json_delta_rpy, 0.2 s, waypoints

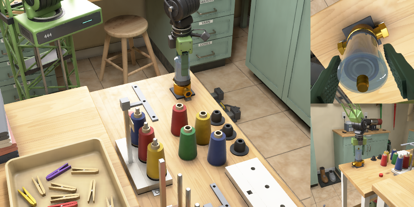R 879 110 103, 0 0 -100, 88 -48 0, 64. Base. Camera 1866 -764 930, -64 49 -60, 63 78 -4

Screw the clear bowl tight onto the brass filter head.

{"arm": {"position": {"x": 0.0, "y": -0.2, "z": 0.1}, "rotation": {"roll": 0.0, "pitch": 0.0, "yaw": 20.3}}, "base": {"forward": 0.0, "left": -0.1, "turn_left": 0.0}}
